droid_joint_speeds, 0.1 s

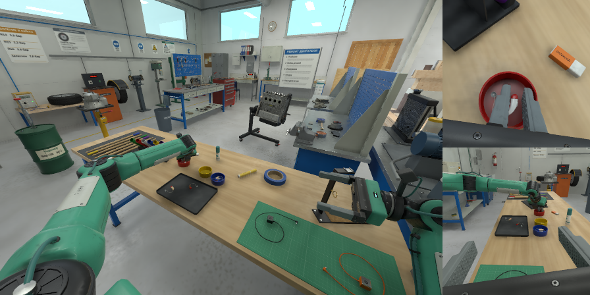R joints 38 8 -11 102 -85 82 -51, 581 -17 227, -4 100 -7, 98 5 17, 110. L joints 73 61 -76 69 -134 70 72, 721 670 32, 35 52 -78, 83 -55 1, 16. Torso joints 587. Camera 134 50 544, 75 46 -47, 52 -85 0

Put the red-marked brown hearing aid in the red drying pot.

[0.00, 0.00, 0.00, 0.00, 0.00, 0.00, 0.00, 0.00, 0.01, 0.14, -0.04, 0.43, -0.43, 0.09, 0.35, 0.85, 0.000]
